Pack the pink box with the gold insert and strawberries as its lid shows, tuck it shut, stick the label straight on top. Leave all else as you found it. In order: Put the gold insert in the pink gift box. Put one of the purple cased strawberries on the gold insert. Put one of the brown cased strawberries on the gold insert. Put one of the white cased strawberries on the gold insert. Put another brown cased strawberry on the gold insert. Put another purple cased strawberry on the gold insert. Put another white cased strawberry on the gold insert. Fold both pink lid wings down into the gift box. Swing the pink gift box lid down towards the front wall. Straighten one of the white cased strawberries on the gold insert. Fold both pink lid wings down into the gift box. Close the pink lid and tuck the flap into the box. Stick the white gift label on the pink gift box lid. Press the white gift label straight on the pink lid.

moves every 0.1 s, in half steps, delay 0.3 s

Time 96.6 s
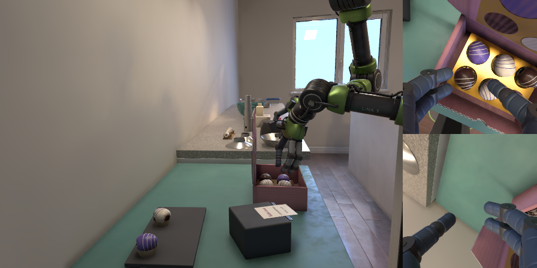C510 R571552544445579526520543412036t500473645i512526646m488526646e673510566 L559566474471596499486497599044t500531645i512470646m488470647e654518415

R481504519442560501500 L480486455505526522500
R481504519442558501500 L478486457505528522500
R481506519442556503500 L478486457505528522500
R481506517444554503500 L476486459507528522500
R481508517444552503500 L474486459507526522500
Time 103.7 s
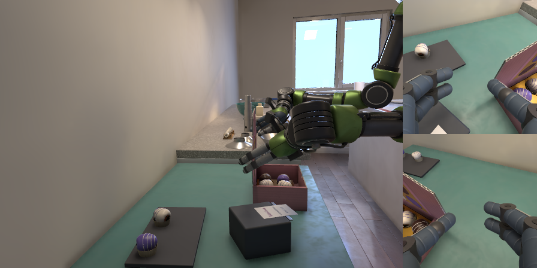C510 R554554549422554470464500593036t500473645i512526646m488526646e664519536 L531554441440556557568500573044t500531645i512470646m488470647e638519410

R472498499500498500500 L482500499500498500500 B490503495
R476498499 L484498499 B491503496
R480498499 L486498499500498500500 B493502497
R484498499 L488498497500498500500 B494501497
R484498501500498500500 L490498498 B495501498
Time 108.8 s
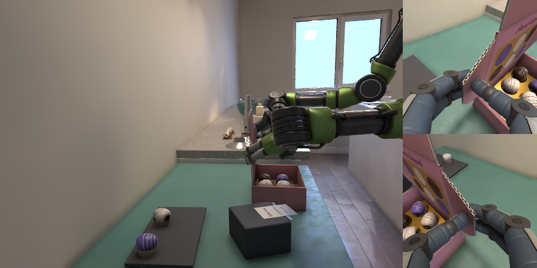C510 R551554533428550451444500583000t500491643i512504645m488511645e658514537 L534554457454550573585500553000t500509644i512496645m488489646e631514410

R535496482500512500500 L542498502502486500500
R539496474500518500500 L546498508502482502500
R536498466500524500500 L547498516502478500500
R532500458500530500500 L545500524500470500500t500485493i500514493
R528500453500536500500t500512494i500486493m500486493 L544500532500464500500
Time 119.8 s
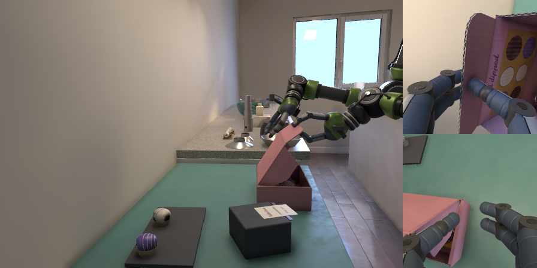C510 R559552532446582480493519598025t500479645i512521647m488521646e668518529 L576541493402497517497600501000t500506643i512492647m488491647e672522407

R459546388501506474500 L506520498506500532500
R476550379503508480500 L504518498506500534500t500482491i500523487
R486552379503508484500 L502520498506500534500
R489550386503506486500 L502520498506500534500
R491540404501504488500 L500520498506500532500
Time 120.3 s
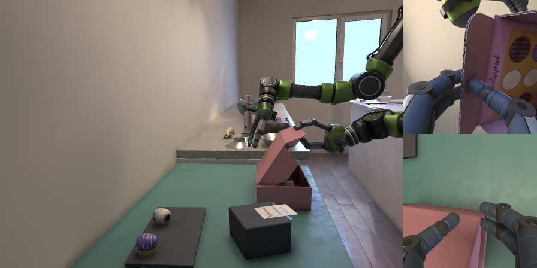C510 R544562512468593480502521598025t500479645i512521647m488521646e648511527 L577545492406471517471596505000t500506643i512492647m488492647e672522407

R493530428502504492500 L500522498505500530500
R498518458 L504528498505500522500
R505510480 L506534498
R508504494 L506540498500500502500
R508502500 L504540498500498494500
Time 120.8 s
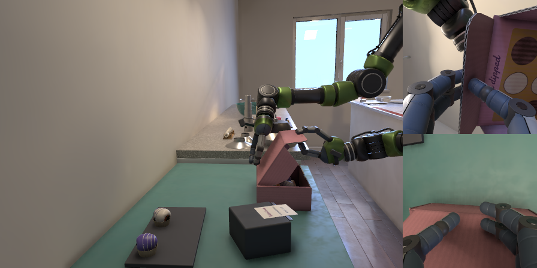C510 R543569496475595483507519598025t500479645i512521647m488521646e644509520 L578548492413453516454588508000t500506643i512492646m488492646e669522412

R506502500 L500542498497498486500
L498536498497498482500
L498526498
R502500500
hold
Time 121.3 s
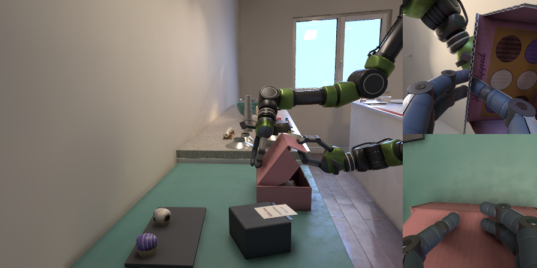C510 R544570495474595483507520598025t500479645i512521647m488521646e645509520 L578557492412456516457590508000t500508644i512494645m488493645e668522414

hold
Lt500479489i500520490m500518491
Lt500481490i500518491m500516492
R502500498 L498506498498500490500t500491496i500508496m500508497
Rm500501501 L496516496497498480500t500501500i500499500m500499500
R504500496 L494522496495498472500t500502500i500498500m500498500
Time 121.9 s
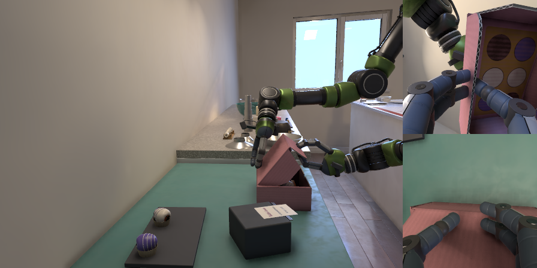C510 R544570495474595483507520598025t500479645i512521647m488520646e645509520 L578558492410459517460591507000t500508645i512494645m488494645e668522414

R504500496 L494526496494498468500t500503500i500498500m500498500
R504500496m500501500 L498524494492498464500t500504499i500498499m500498499
R506500496 L502520494492498458500t500509500i500493500m500493500
L506516494492498456500t500509501i500492500m500492500
R508500496 L508514496492500454500t500507501i500493500m500492500
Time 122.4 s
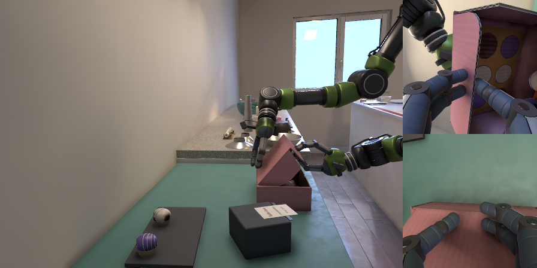C510 R544570495474595483507520598026t500479645i512521647m488521647e645509520 L577563492405475517476597504008t500512645i512487646m488487646e670522412

R510498498 L508512496492500454500i500495499
R510498498m500499500 L508510496492500452500i500499500m500498499
R510498498 L508508498492500452500m500501499
R512500497 L508508500492500452500i500504500m500504499
R512500497m500498499 L510512500492500452500i500506499m500504500
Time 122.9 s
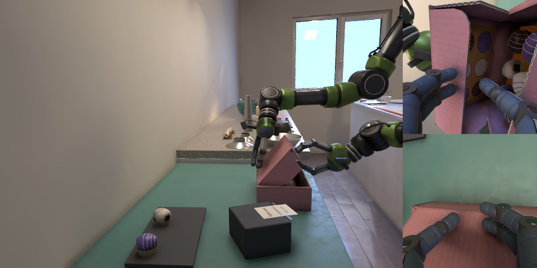C510 R544569494474595483506519598026t500479645i512521647m488522647e646510520 L579566491402507518507600499029t500521646i512475646m488474647e671522408

R514502497 L512516499492500452500i500507499m500504500
R516502497 L514518499492500452500i500508499
R518504497 L514520497492500452500i500507499
R518506495m500499500 L514522497492500454500
R516508495m500500501 L516522497492500456500i500501501
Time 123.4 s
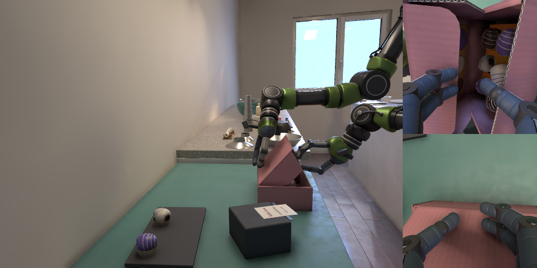C510 R546569494474595483506519598025t500479645i512521647m488521646e648511520 L581570491409539516538592493025t500521646i512478646m488479646e671522410

R516508495 L520526497494500466500i500499501
R514510497m500501501 L522534497495500476500i500498501
R510502498m500502501 L520532495t500507502
R508490500m500503501 Lt500512504
R520478497m500504502 Lt500518506i500499500
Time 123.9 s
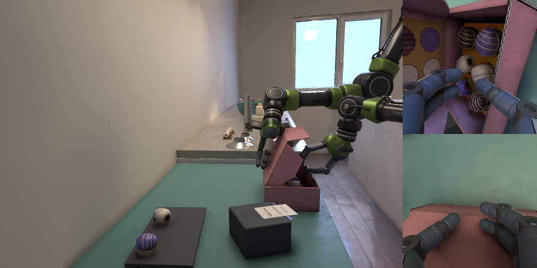C510 R548570493474595483507520598024t500479645i512521647m488518646e650512520 L584575491423562514561578489014t500512643i512481647m488480646e667522415

R536468494 Lt500522507
R560464491m500504501 Lt500526507
R581466486 Lt500529507
R587484486m500504501 Lt500530507
R583508484m500505501 L496520498t500530507
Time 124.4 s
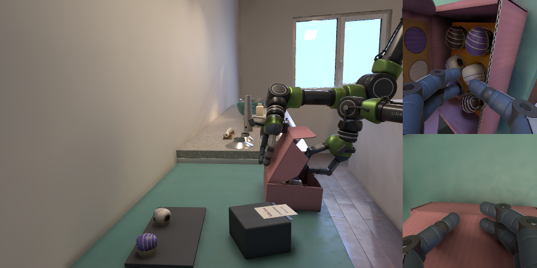C510 R553564492472595483506519598025t500479645i512521647m488520647e655514519 L587575490425565514564576489012t500509641i512480647m488480646e667522415

R569536487 L496520498500500504500t500529506
R555558487m500508504 L496520498500500508500t500527505
R545578488m500510507 L506516492503498512500t500525504
R494504500500500500500t500498500i500501500m500514510 L494502500500500500500
Rm500518513 L492504500t500521503
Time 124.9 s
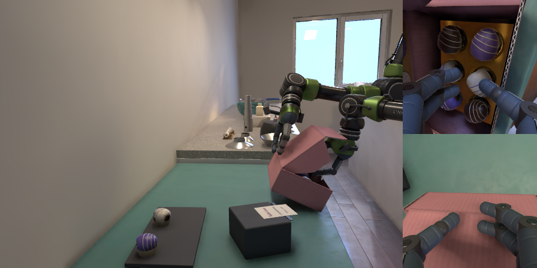C510 R562558492470594484505518598022t500479645i512521647m488514639e665518519 L589575490426566514565575488025t500522645i512480647m488480646e667522414

Rt500499500m500523514 Lt500517503
Rm500523510 Lt500511502
Rm500521507 Lt500508501
Rm500520505 Lt500506501
Rm500519503 Lt500504500
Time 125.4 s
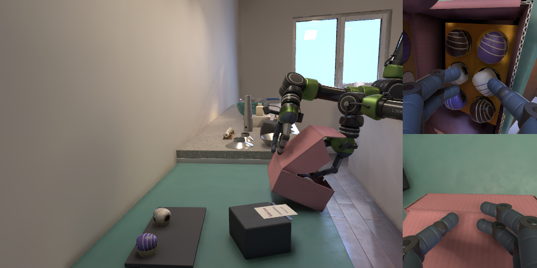C510 R560558491469594484505518598026t500477645i512522647m488519648e664518519 L588573490427567514566574488035t500532648i512480647m488480646e667523415

R508512504m500518502 Lt500502500
Lt500501500
Rm500516501 Lt500500499
Rm500515500 L498510498t500499500
Rm500512500 Lt500499500
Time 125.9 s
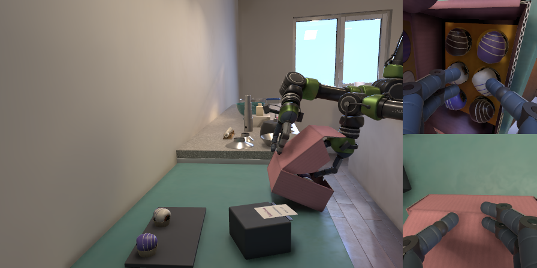C510 R560557492469594484505518598029t500477645i512522647m488524649e665518519 L588574490427567514566574488031t500528647i512480647m488480646e667522415

Rm500510500
Rm500506500 Lt500500501
Rm500504501 Lt500500501
Rm500501501 Lt500500501
Rm500500501 Lt500501500
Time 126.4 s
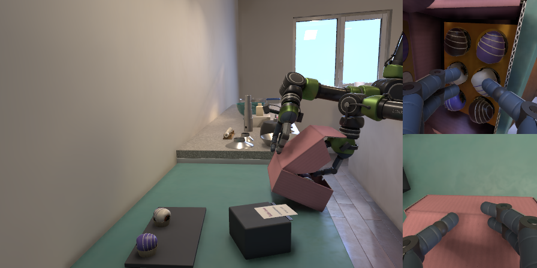C510 R561558492468594485505518598032t500477645i512522647m488531647e665518519 L588574490427567514566574488026t500523646i512480647m488480646e668522414

Rm500498501 Lt500501500
R508510498498502496500m500497500 L498504498500500502500
R506512498498502494500m500496500 L498504498500500500500
R502514498498502492500m500494500 L494504498500500496500
R496518498497500488500m500493500 L492504500498500492500
R492520498495500486500m500493499 L490504500498500490500
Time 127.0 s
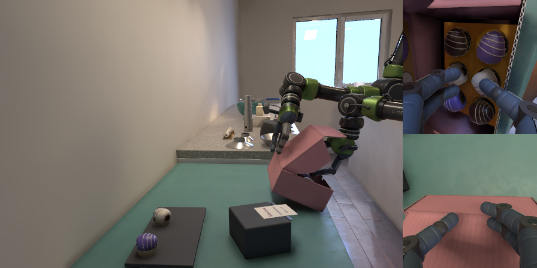C510 R560558492469594485505517598031t500477645i512522647m488529648e664518519 L588575490427567514566574488024t500521645i512480647m488480646e668522414

R488522499495502484500m500493499 L488502501497500488500
R484522501495502484500 L488502501497500486500t500503501
R484522501497502484500m500494499 L486502501497500486500
R482518501497500484500 L488502501497500486500
R484516501497500484500 L488502501497500486500t500502500
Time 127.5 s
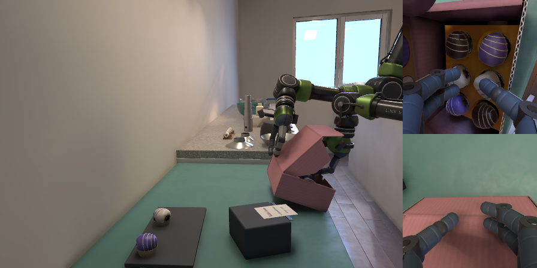C510 R558562493479596483507519598028t500477645i512522647m488522647e658516519 L585575491433573513572568487024t500521646i512480647m488480646e665522418

R484514501497500486500 L490502500499500486500
R486512503497500488500m500499500 L490502500499500488500
R490510502498500490500m500502500 L494504500498500492500
Rm500503500 L496502500498500496500
R498502500
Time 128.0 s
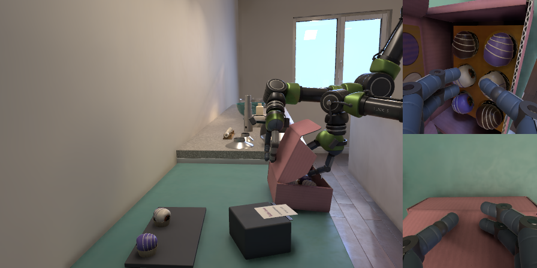C510 R554565493489598481509520598026t500477645i512522647m488519646e649512520 L583575491441580512579560486024t500521645i512480647m488480646e660521422

L502502498
Lt500501500
hold
Rt500498500i500502500m500502500 L502500498t500499500i500501500
R492492506t500496500i500504500m500504500 L502490498t500498499i500503499m500501500
R481480519500500504500 L502474498t500492498i500507498m500505499
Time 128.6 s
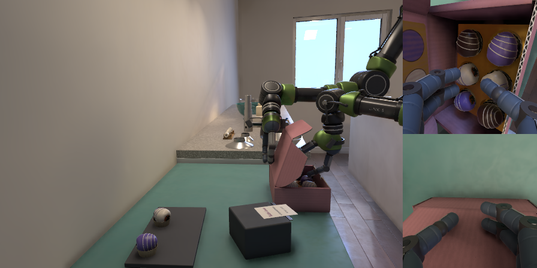C510 R554566493491598481509520598028t500477645i512522647m488522646e647510520 L582576491442581511579559486025t500522645i512480647m488480646e659521423

R480472545501496512500 L510462498500500502500t500487495i500511496m500509497
R493470572499490524500 L520458493502498504500t500501501i500498501m500500501
R511472596500486534500m500501500 L543470484502498510500
R523474607498484540500 L565484475503498518500
R531476607500484544500 L584498466503498522500
R535478602500482544500 L592504464503496524500i500499500
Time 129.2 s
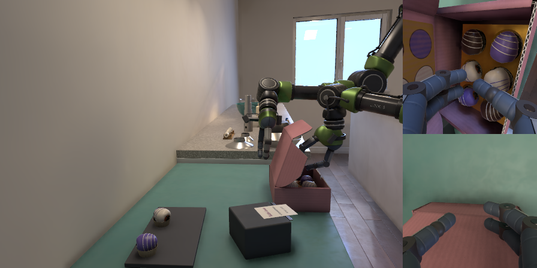C510 R551562503481596480503521598035t500473645i512526647m488526646e648511524 L585570490440579511578561486016t500517644i512484646m488483646e661522421

R539482596502482544500 L582520464503496524500
R542486588502482544500 L569540471503496524500
R548492580502484544500 L545562480503498522500
R554494572502484544500 L523576489505500520500
R561496565504484544500 L508578496503500516500
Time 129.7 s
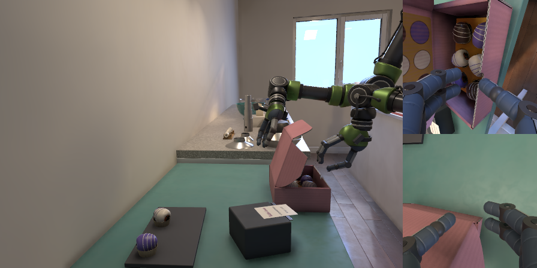C510 R556557523457587476486520597036t500473645i512526647m488526646e662516529 L600571484429570511569572489022t500520645i512481647m488481647e674522405

R565496559504484544500 L502574498503500512500
R567498555504484542500 L500552500502500508500
R565498551504484542500 L502530498
R554498543504486536500
R544500536503490530500 L502502498
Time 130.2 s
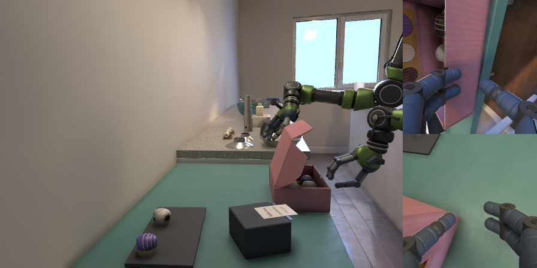C510 R567556538435570471470511595036t500473645i512526647m488526646e676520529 L604585482421560512559580491022t500520645i512481647m488481647e675522401

R529500523503494520500
R517500511
hold
hold
hold
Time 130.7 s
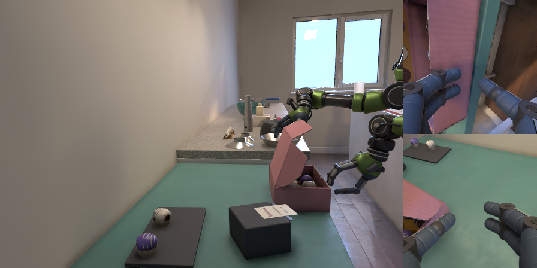C510 R577555546423555467461501592036t500473645i512526647m488526646e681521528 L604588482420559512558581492022t500520645i512481647m488481647e675522401

hold
hold
hold
L502500500
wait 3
L488498501
L474496501
L466496504500502502500
L464496504
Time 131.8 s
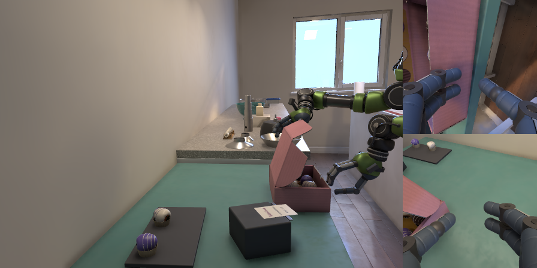C510 R577555546423554467461500592036t500473645i512526647m488526646e682521528 L603588482420559512558581491022t500520645i512481647m488481647e675522401

L468498506
L468498506500504500500
L470500505
L470498503500504500500m500499500
L470498505500504500500
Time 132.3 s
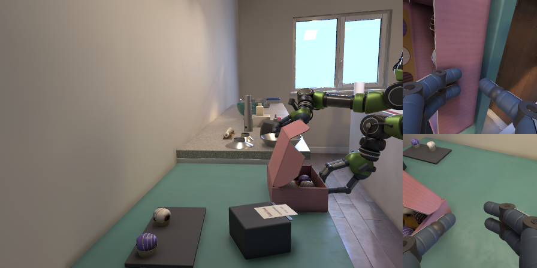C510 R577555546423554467461500592036t500473645i512526647m488526646e682521528 L596587484420559513558581491021t500520645i512481647m488482647e673522405

L470498505500504500500
L470500505500504500500
L470500503500504500500m500498500
L470498503
L472498503500504500500
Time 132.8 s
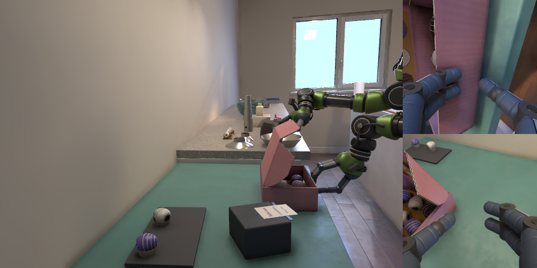C510 R577555546423554467461500592036t500473645i512526647m488526646e682521528 L590587485421559516558581489021t500520645i512481647m488482646e672522408

L480498503
Lm500498501
hold
hold
hold
